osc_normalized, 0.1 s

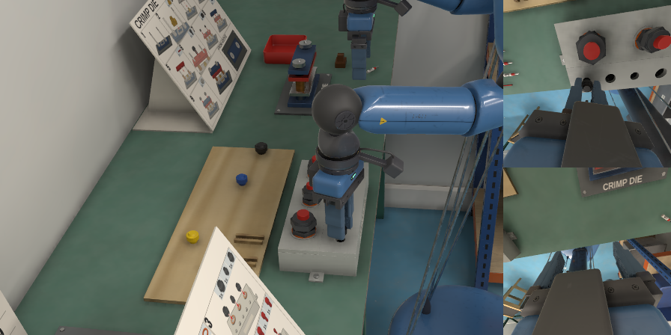R 315 -158 130, 0 0 -100, 0 -100 0, 94. L 307 326 70, 0 0 -100, -30 -95 0, 21. Base. Camera 181 1307 857, 22 -80 -55, -97 -21 -8

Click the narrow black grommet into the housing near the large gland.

[0.000, 0.000, 0.000, 0.000, 0.000, 0.000, -1.00, -0.007, -0.001, -0.014, 0.000, 0.000, 0.000, 1.00, 0.000, 0.000, 0.000]
